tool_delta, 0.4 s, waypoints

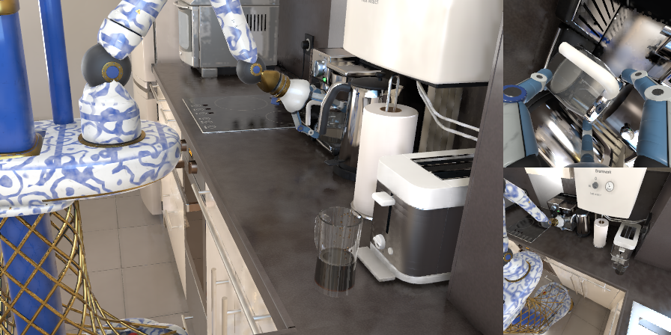R 214 386 1348, 83 50 24, 48 -87 13, 114, tips 0 -65 147, 56 32 147, -56 33 147. Camera 495, 1 38 93, 100 -2 0

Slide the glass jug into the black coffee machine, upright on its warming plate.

R500512521500500500500t500500500i500500500m500500500
